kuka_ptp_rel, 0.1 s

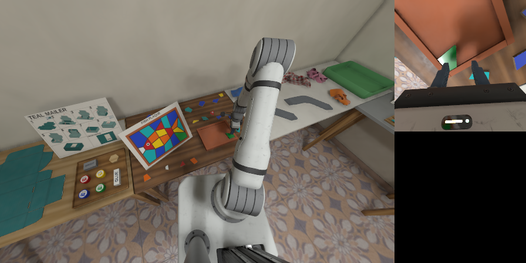R joints 17 45 116 0 19 -96, 504 -137 64, 0 0 -100, 98 -18 0, 46. Torso joints 601. Base. Camera -6 145 820, 56 -4 -83, -8 -100 0

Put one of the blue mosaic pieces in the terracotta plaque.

PTP_REL {A1 -0.27, A2 1.38, A3 -3.85, A4 -0.77, A5 1.82, A6 -2.37}
